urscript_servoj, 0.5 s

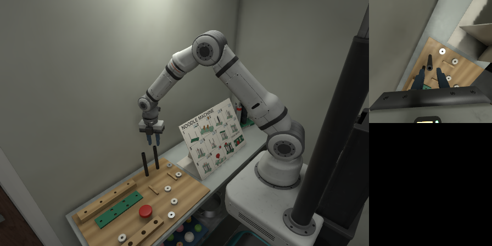R joints -19 39 98 0 43 75, 594 183 186, 1 0 -100, -83 -56 0, 30. Torso joints 597. Base. Camera -122 649 810, 62 -59 -53, -71 -71 -4
servoj([-0.3317, 0.6823, 1.7050, -0.0078, 0.7479, 1.3118])
rq_move(185)
set_torso([0.597])
set_base([0.000, 0.000, 0.0000])

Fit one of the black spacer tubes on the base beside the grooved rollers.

servoj([-0.3249, 0.7044, 1.6951, -0.0069, 0.7355, 1.3042])
